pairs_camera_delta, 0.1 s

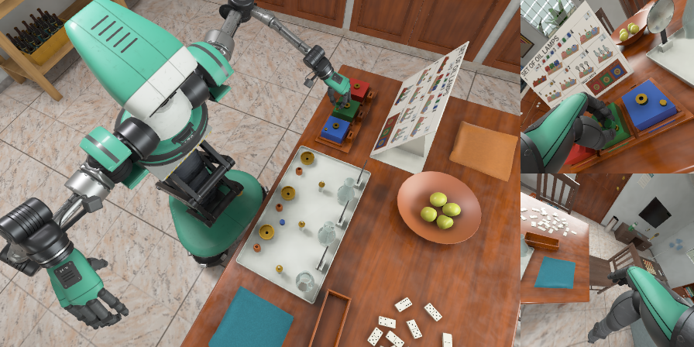R -309 238 657, 10 47 88, 53 72 -45, 96, tips 15 -12 123, 21 106 124, 4 106 125, -13 107 122, -28 104 102. L 308 -276 1248, 15 48 86, -89 -31 33, 9, tips 15 -34 125, 24 -60 126, 5 -55 125, -10 -43 56, -22 -41 51. Base. Camera 1092, -10 -47 -88

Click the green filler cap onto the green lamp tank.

R: position x=+0 y=+0 z=+0 thumb thumb_x=+0 thumb_y=+0 thumb_z=+0 index index_x=+0 index_y=+0 index_z=+0 ring ring_x=+0 ring_y=+0 ring_z=+0 | L: position x=+1 y=+2 z=+4 grip=-9 thumb thumb_x=+1 thumb_y=-15 thumb_z=-5 index index_x=-2 index_y=+9 index_z=-3 middle middle_x=+0 middle_y=+5 middle_z=-2 ring ring_x=+0 ring_y=+0 ring_z=+0 little little_x=+1 little_y=+1 little_z=+1 | base forward=+0 left=+0 turn_left=+0.0
